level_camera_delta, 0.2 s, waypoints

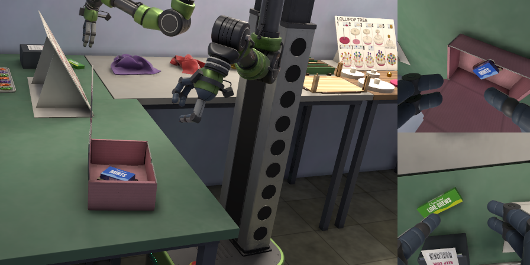R -410 522 2106, -11 99 -4, 37 0 -93, 59, tips 0 -38 146, 12 37 147, -12 38 147. L 5 447 1189, -53 82 22, 22 39 -90, 45, tips 0 32 130, 12 -30 131, -12 -31 131. Base. Camera 650, 5 38 92, 99 -13 0

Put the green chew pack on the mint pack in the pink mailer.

R484504510501543502504t500498500i500502500m500502500 L500500500500500500501t500500500i500500500m500500500 B500500500
